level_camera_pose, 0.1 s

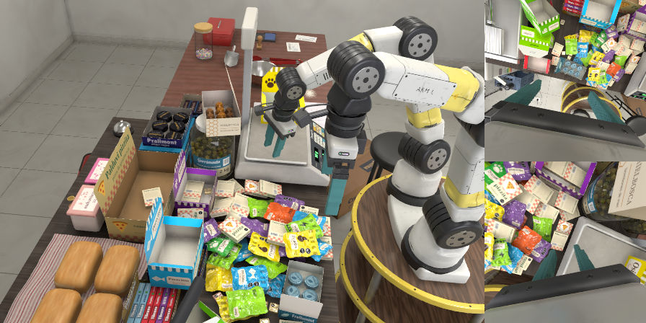R 126 834 1108, -11 98 15, -49 -19 85, 42. L 195 572 633, 0 100 0, 9 0 100, 110. Camera 1046, 2 63 78, 100 -3 0
R532709527489598515451481585042 L549643408500600500509500600110

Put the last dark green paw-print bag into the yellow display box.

R527712515483597517445477580042
